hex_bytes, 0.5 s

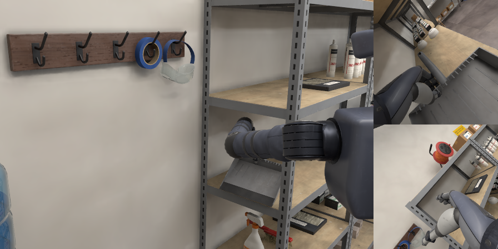R 625 -11 1258, -97 -9 24, 26 -17 95, 96, tips 15 -12 123, 21 106 124, 4 106 125, -13 107 122, -28 104 102. L 331 611 1637, -3 100 7, -69 3 -73, 0, tips 17 -40 124, 21 -55 124, 4 -52 125, -13 -49 122, -28 -52 109. Camera 730, 0 26 97, 100 -1 0

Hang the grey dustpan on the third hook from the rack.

8008008008008008000008008008008008008008008008008008008008008008007F180D7CC800800800FFF7E97F3801800800800800800800800800800800800800
